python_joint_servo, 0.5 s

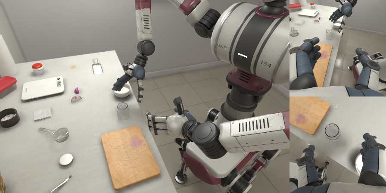R joints 155 43 -19 137 -23 27 53, 457 -363 100, 59 14 -79, 23 -97 0, 126, tips 0 -74 145, 23 73 147, 0 73 147, -23 73 147. L joints 118 22 45 98 27 -36 -31, 500 -72 199, -18 -89 -42, -98 20 -1, 97, tips 0 60 146, 23 -55 147, 0 -55 147, -23 -55 147. Torso joints 187. Camera 875 279 706, -49 -60 -64, -78 63 0
right.servo_j([2.714, 0.750, -0.338, 2.389, -0.399, 0.479, 0.926])
right.gripper.move(0.126)
right.move_thumb(0.000, -0.074, 0.145)
right.move_index(0.023, 0.073, 0.147)
right.move_middle(0.000, 0.073, 0.147)
right.move_ring(-0.023, 0.073, 0.147)
left.servo_j([2.062, 0.382, 0.788, 1.713, 0.475, -0.620, -0.540])
left.gripper.move(0.097)
left.move_thumb(0.000, 0.060, 0.146)
left.move_index(0.023, -0.055, 0.147)
left.move_middle(0.000, -0.055, 0.147)
left.move_ring(-0.023, -0.055, 0.147)
torso.move(0.187)

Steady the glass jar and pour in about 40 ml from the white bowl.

right.servo_j([2.970, 0.745, -0.706, 2.427, -0.616, 0.390, 1.104])
right.move_thumb(0.000, -0.075, 0.145)
left.servo_j([1.795, 0.189, 0.950, 1.560, 0.570, -0.341, -0.623])
left.gripper.move(0.088)
left.move_thumb(0.000, 0.053, 0.145)
left.move_index(0.023, -0.052, 0.147)
left.move_middle(0.000, -0.052, 0.147)
left.move_ring(-0.023, -0.052, 0.147)
